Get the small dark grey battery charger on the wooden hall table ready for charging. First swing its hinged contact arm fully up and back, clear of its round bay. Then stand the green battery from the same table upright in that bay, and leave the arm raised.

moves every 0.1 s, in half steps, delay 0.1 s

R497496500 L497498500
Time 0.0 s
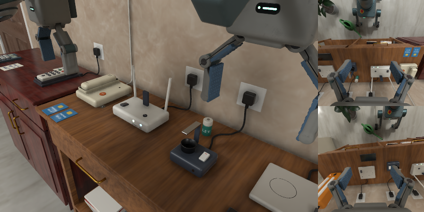C529 R529531305499600500431499572096e507465228 L452539363500600501430500571096e395513409

R497500500 L497502500
R497512500e502514506 L497512500e506524501
R496526501e503528508 L496524501e508544501
R496538501e505540506 L498538501e508556501
R498546501e508544507 L498548501e508560501
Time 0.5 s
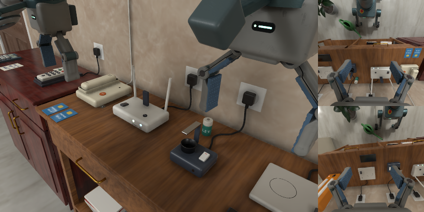C529 R529537305499600500430499572096e507470228 L453544363500600500429500571096e396521410

R498550501e508546507 L497550500e507560502
R497542500500500500500e506544505 L497544500e508554504
R497536500e506542505 L497538500e508550504
R497534500e506540505 L497534500e508546504
R497536500e506540505 L496536501498500501500e508548504
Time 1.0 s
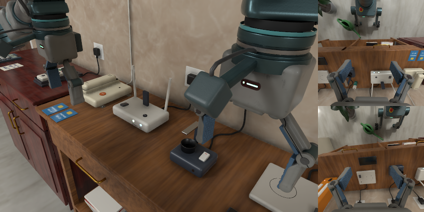C529 R529550305499600500431499572096e509482228 L453557363500600500429500571096e398535410

R497538500e506542505 L496538501e508550504
R497538500e506542505 L497540500e508550504
R497532500e506540505 L497534500e508544504
R497530500e506540505 L497532500e508540504
R494532499e506540505 L497532500e508540507
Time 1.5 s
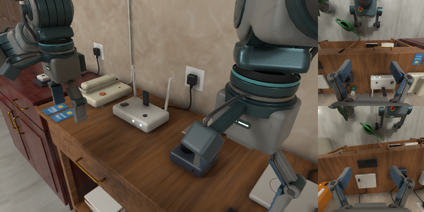C529 R529559305499600500431499572096e510491228 L453566363499600500430500571096e399545411

R494536499e506540505 L497534500e508540507
R497534500e506540505 L497534500e508538507
R497528500e505540504 L496530498502500499500e508536507
R496516498e502534503 L494518499e509530506
hold
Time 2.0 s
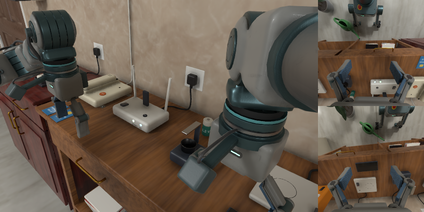C529 R529569305499600500431499572096e511503227 L452576363500600500430500571096e402556413

hold
R494494499 L496496498
hold
hold
L531508494508498491460e512476493
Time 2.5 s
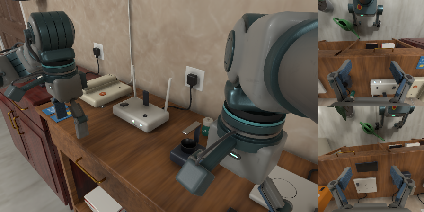C529 R529569305499600500431499572096e510504227 L452576363500600501430499571096e402556413

L563514488518498481460e525452486
L584516482523498478460e535432476
L592518483525498474460e539428468
L596518485527498472460e547438460
L595518484526498471460e553466458
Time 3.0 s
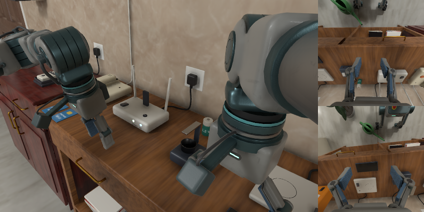C529 R529569304499600500431499572096e510504227 L475581359518596522428498569033e412540406

L595518484526498471467
L592518483526498471500
L580514487527498472500
L569512496527500472500
L566516508522500476500
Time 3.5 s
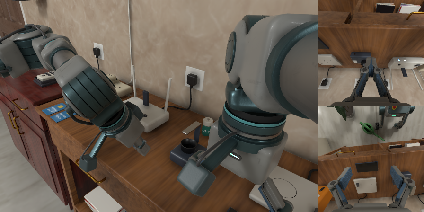C529 R529569304499600500431499572096e510503227 L498586356539581544426499567000e426538394

L567520520516500481500
L559522528512500486500
L542518533509500488500
L521508522506500491500
hold
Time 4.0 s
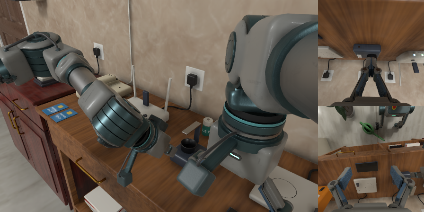C529 R529569305499600500431499572096e510503227 L512591363547571553425500566000e431541390

hold
L497498500500500500500
hold
hold
hold
hold
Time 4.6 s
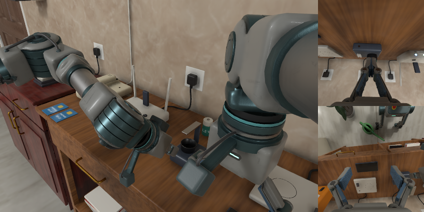C529 R529569305499600500431499572096e510503227 L512592362547571553425500567000e431541390

hold
L496494501
hold
L496494501
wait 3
L510500520
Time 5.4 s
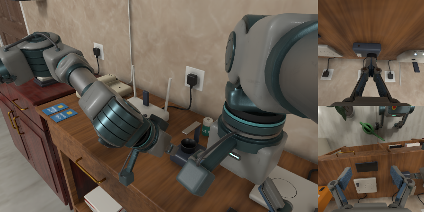C529 R529569305499600500431499572096e510503227 L512591363547571553425500567000e430541390

L523502538
L531498544
L528490541500498500500
L519472528
L509452516
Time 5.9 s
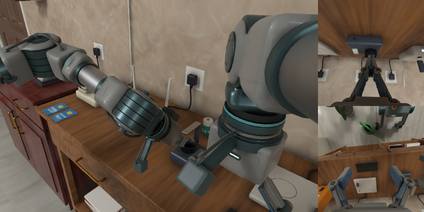C529 R529569305499600500431499572096e510503227 L519589373546571553425500566000e430541391

L507444510
L508446511
L513450518
L518456524
L523464530
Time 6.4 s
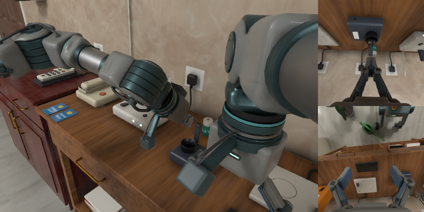C529 R529569305499600500430499572096e510503227 L522577376546571553425500566000e429536390

L528470534
L530482537
L529490538
L524498532
L518504524
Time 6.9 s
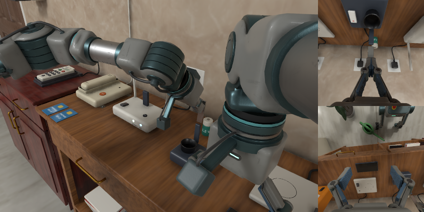C529 R529569305499600500431499572096e510503227 L531573386546571553425500566000e431536387

L514506519
L510506517
L504504509
hold
hold
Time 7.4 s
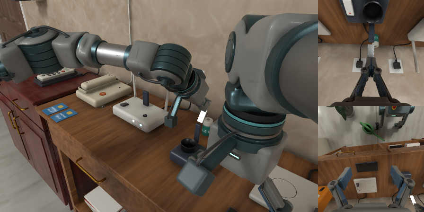C529 R529569305499600500430499572096e510503227 L534574390546571553425500566000e433538386

L482490483502500499540
L468484471502502499540
L467488482499506498540
L470496507499510498536
L459502536500518497500
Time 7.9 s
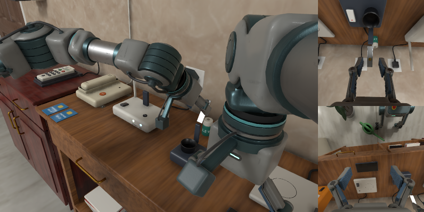C529 R529569304499600500430499572096e510503227 L528573387549570551428500569058e428536391

L445504556502526496500
L439504566502530496500
L445508564502532496500
L466518558502534496500
L492526549502536496500
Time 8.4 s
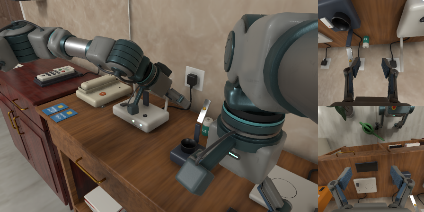C529 R528568305499600500431499572096e510503227 L516576403564567537449501586058e406540410

L522536539502534496500
L544544529501534494500
L561548522502532493500
L566548518502530493500
L552538513502524496500
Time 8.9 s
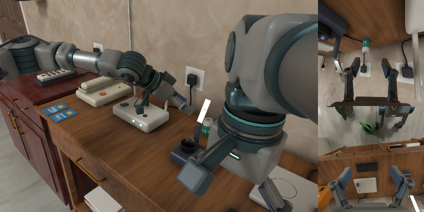C529 R529569305499600500431499572096e510504227 L527587410575564519476500597058e406549411

L533524508502516496500
L514508502
hold
L497494500
hold
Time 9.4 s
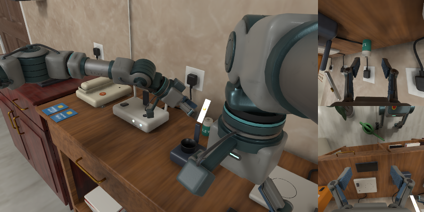C529 R529569305499600500430499572096e510504227 L533592412577562512485500599058e411554408

hold
hold
L514512495
L533528490498500501500
L540534490
L538530491
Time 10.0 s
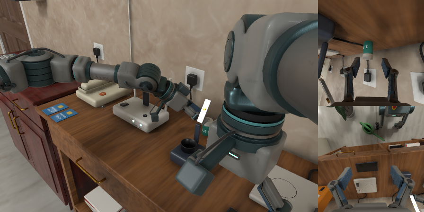C529 R529569305499600500431499572096e510504227 L540598411577563511486500599058e418557404

L532524493
L524520495
L512510496
L502500499
hold
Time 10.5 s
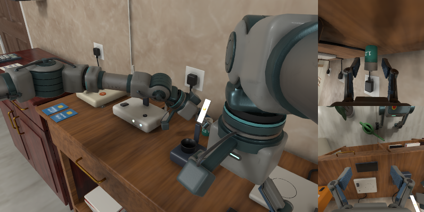C529 R529569305499600500430499572096e510504227 L546603410577563511485500599058e424561399

hold
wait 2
L496498498500500500460
L496498498500500500460
L496496498500500500460
L497496500500500500460
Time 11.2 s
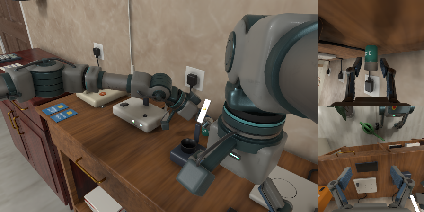C529 R529569305499600500431499572096e510504227 L546603410577563511485500599042e424561399

L497496500500500500490
L494496499500500500490
L494496499502500499490
hold
L496496498500500500500
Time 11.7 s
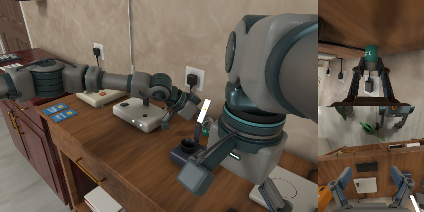C529 R529569305499600500431499572096e510504227 L546603410577563511485500599029e424561399

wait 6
L496494498
hold
hold
hold
L478470501
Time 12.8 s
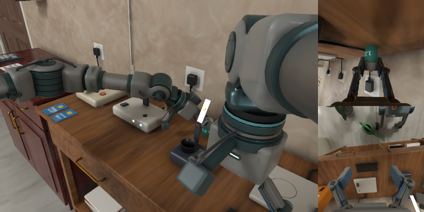C529 R529569305499600500431499572096e510504227 L546602410577563511486500599029e424561399

L458448504
L430444510
L410454510
L403458498498498501500
L410460477498494501500
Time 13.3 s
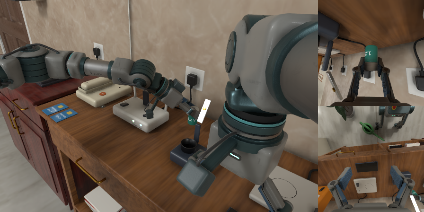C529 R529569305499600500431499572096e510504227 L530592411577563512485500599029e411554409

L436466445498484501500
L463470420498476501500
L483474408501472502500
L499476408501472502500
L519484416500476500500
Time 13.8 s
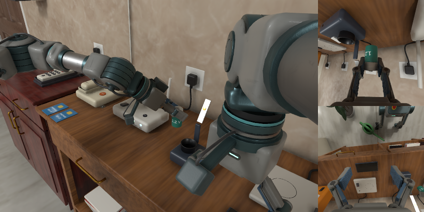C529 R529569305499600500431499572096e510504227 L519584391573563527465500593029e407546410

L534492429500482500500
L530508453500488500500
L516520475
L504516492
hold
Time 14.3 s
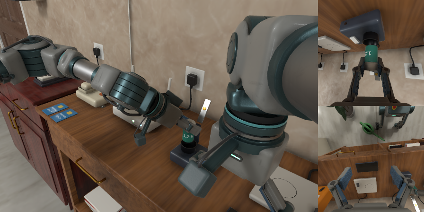C529 R529569304499600500431499572096e510504227 L526586380570563534456500590029e419547402

hold
hold
hold
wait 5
L497498500
L500502500
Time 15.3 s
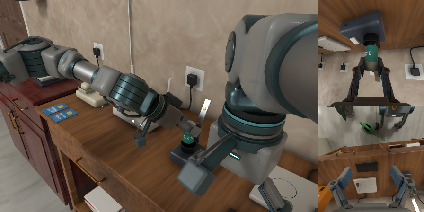C529 R529569305499600500431499572096e510504227 L526586380570563534456500590029e419547402

L502506499
L499506498
L496506498
L494506499
L497506500
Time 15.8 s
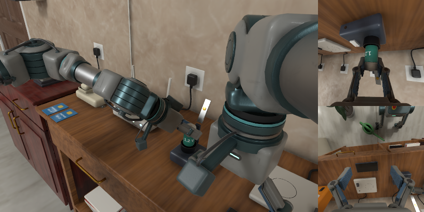C529 R529569305499600500431499572096e510504227 L526589380570563534456500590029e420549402

L497506500
L497506500
L497506500
L497506500
L497506500
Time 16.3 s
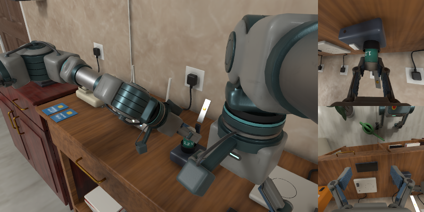C529 R529569305499600500431499572096e510504227 L526592380570563534456500590029e420550402

L496504501
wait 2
L497498500
hold
L497500500500500500524
hold
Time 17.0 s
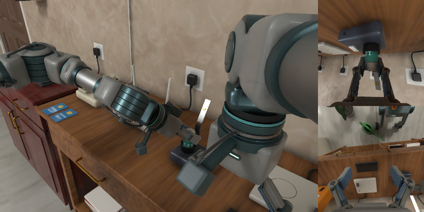C529 R529569305499600500430499572096e510503227 L526593380570563534456500590029e420551402

hold
hold
R497496500 L497494500
hold
hold
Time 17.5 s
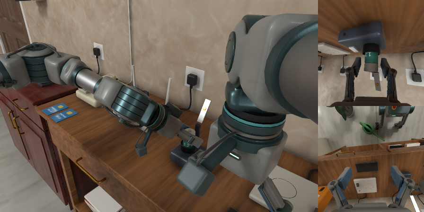C529 R529569305499600500430499572096e510504227 L526593380570563534456500590053e420551402

hold
L474476489500500500540
L450454477500498500540
L433440468500498500540
L426440461
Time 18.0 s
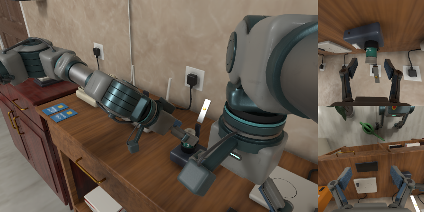C529 R529569305499600500431499572096e510504227 L518586376570563535455500589089e416546405

L426444458500500500500
L432450459
L446462468
L463472478
L482486489
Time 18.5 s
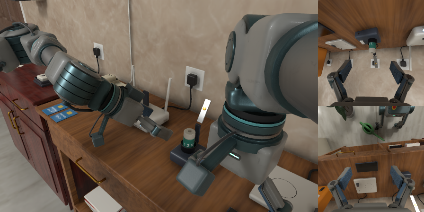C529 R529569305499600500431499572096e510504227 L502575367570563534456500590096e410538406

hold
L497496500
hold
hold
hold
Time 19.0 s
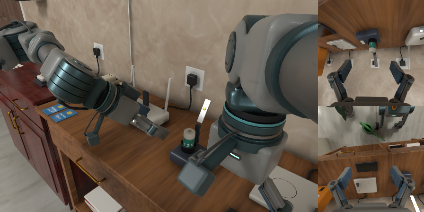C529 R529569305499600500431499572096e510504227 L502574366570563535455500589096e410538406

hold
hold
hold
hold
hold
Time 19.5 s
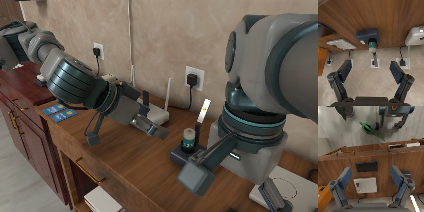C529 R529569305499600500431499572096e510504227 L502574366570563535455500589096e410538406

done
